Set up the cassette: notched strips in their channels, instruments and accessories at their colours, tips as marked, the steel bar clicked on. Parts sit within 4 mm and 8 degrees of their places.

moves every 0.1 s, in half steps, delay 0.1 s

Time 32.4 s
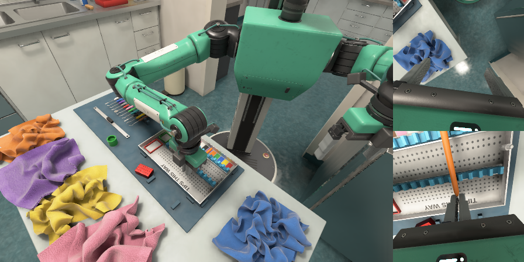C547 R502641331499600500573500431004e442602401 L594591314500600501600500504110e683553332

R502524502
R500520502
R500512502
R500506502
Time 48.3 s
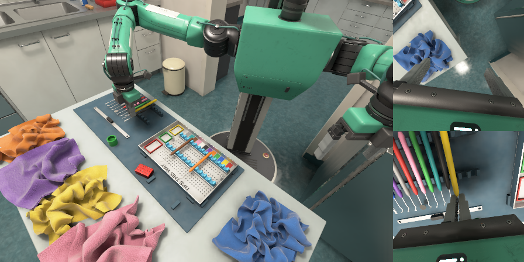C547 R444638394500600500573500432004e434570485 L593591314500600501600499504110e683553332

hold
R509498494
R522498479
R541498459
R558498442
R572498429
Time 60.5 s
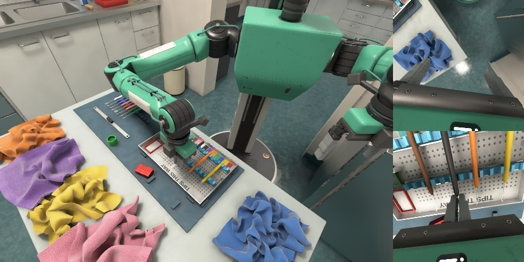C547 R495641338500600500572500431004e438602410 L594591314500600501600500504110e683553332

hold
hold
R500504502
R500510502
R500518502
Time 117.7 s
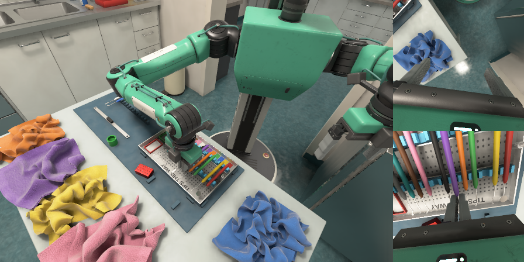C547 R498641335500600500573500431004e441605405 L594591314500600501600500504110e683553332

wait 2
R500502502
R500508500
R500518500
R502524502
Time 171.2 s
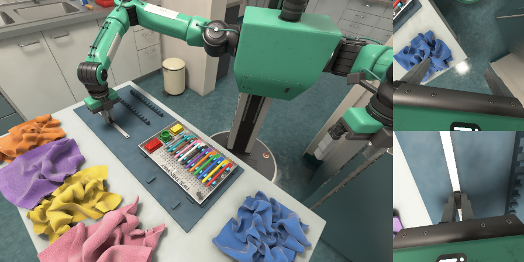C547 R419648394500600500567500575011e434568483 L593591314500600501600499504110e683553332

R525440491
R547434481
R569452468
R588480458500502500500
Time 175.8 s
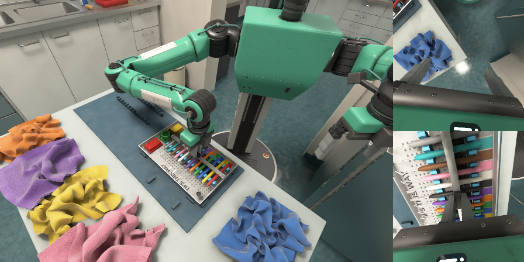C547 R509641349500600500569500573011e439602408 L594591314500600501600500504110e683552332

R498526502
R498528502
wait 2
R498516502
R498506502
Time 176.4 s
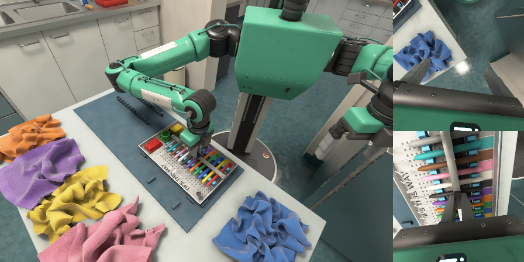C547 R509641349500600499569500573011e439603408 L594591314500600501600500504110e683553332

R498498502
R498494502
R498492502
hold
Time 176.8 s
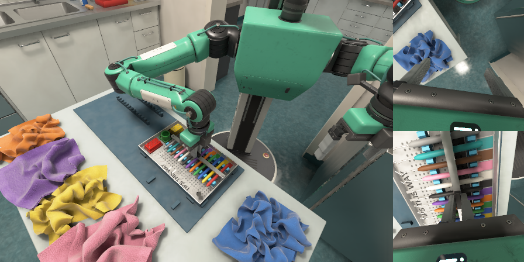C547 R509641349500600500569500573011e439603408 L594591314500600501600500504110e683553332

hold
R500494502
R500498502500500500510
R500498502500500500509
hold
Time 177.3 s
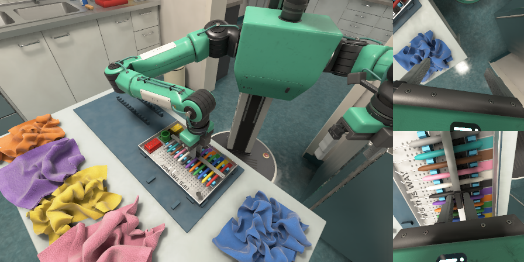C547 R509641350501600500569500573021e439602409 L594590314500600501600500504110e683552332

hold
hold
hold
R502480502
R502460502
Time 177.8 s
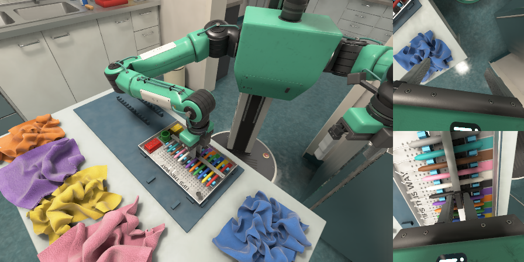C547 R509641350500600500569500573020e439602409 L594591314500600501600500504110e683552332

R502432502e497456486
R501412504500500500540e493432487
R501400504500500500540e495418487
R503404504500500500540e496420491
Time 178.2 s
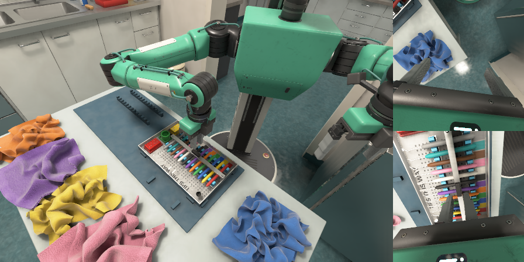C547 R509626350501600500569500573031e438594406 L594591314500600501600500504110e683552332

R502422502500500500529e502430489
R500448502e503458495
R500472502
hold
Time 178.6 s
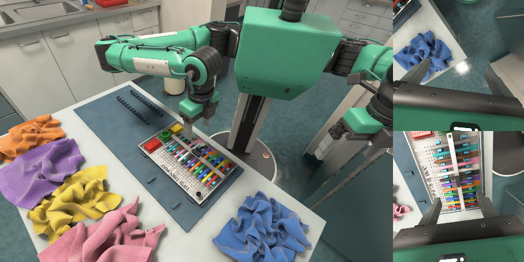C547 R509612350501600500569500573070e438580405 L594591314500600501600500504110e683553332

hold
hold
hold
hold
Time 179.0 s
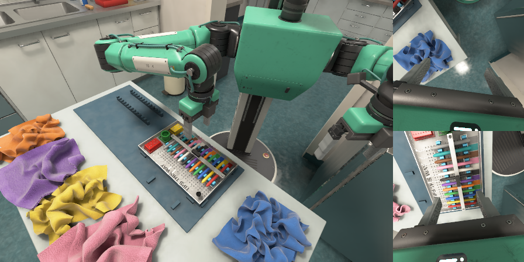C547 R509611350501600500569500573070e438579405 L594591314500600501600500504110e683553332

hold
hold
hold
hold
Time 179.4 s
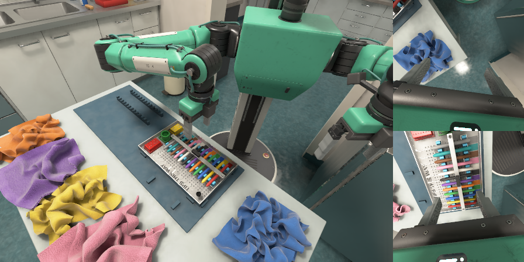C547 R509611350501600500569500573070e438579405 L594591314500600501600500504110e683553332

done
